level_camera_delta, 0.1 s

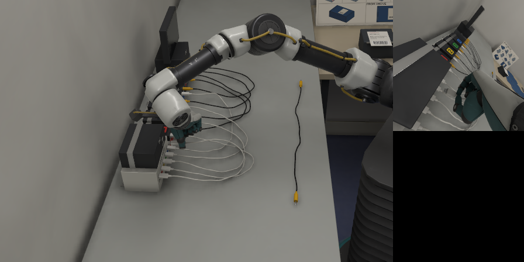R -105 870 1057, 6 100 -1, 12 0 99, 0, tips 17 38 107, 20 52 108, 7 44 66, -10 42 59, -21 41 53. Base. Camera 1815, -5 62 79, 100 8 0

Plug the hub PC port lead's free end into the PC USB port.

R499500501500502499501t501503498i501497498m500500501r500500501l500500500 B500500500
